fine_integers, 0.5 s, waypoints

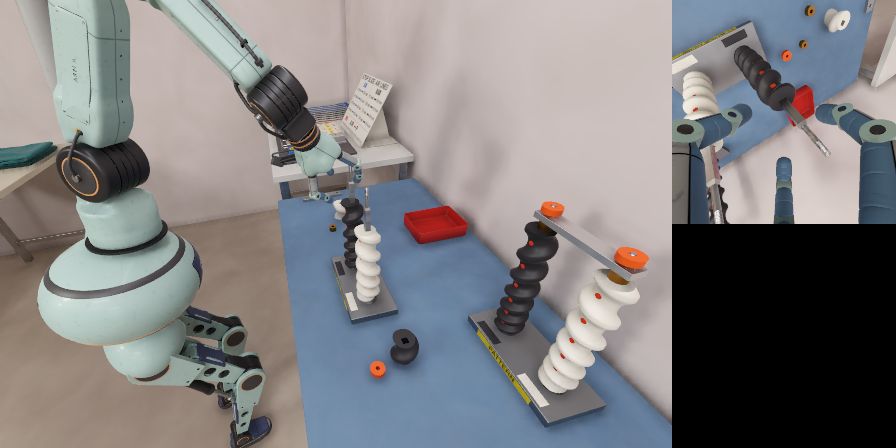R 399 -232 310, 52 19 -83, 79 27 55, 71, tips 0 -44 147, 37 22 147, -37 22 146. Base. Camera 78 -774 619, 41 72 -56, 84 -53 -7
39933,-23155,30986,15777,22314,6819,7051,0,-4354,14673,3725,2166,14688,-3734,2159,14628,0,0,0

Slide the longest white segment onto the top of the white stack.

38824,-17354,33893,19390,20940,6678,6941,0,-4307,14671,3750,2110,14687,-3673,2098,14625,4,-14,0
